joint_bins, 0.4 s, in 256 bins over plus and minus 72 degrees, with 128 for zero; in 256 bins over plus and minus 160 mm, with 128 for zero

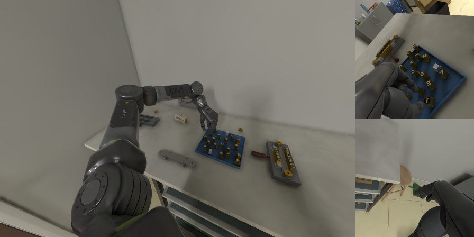R joints 6 80 46 130 -90 103 -147, 320 -388 241, 0 0 -100, 100 0 0, 96, tips 15 -12 123, 21 106 124, 4 106 125, -13 107 122, -28 104 102. L joints 117 70 -120 80 136 -73 -80, 462 396 73, 0 0 -100, -17 99 0, 9, tips 15 -30 124, 15 -64 126, 7 -44 74, -10 -40 66, -22 -39 60. Torso joints 242. Base. Head 56 32. Camera 86 74 497, 43 70 -57, 82 -57 -7

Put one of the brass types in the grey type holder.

127 127 127 129 127 128 128 255 128 128 128 128 128 128 128 128 128 128 128 128 128 128 128 117 111 132 107 131 101 85 23 128 128 128 128 128 128 128 128 128 128 128 128 128 128 128 131 128 128 128 128 128
